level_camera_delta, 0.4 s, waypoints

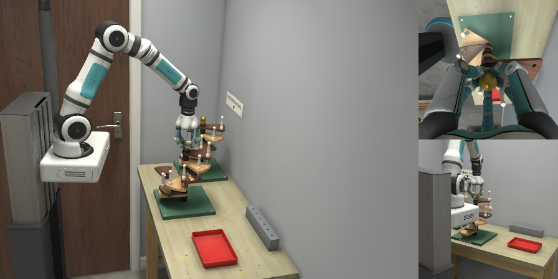R -51 736 1701, 1 100 0, 76 -1 -66, 17, tips 0 -17 143, 16 -5 143, 9 13 143, -10 12 143, -16 -5 143. Base. Camera 1017, 3 38 92, 100 -7 0

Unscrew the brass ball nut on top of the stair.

R499498499500402501485t500521485i467510473m481475476r521475474l531511474 B500500500
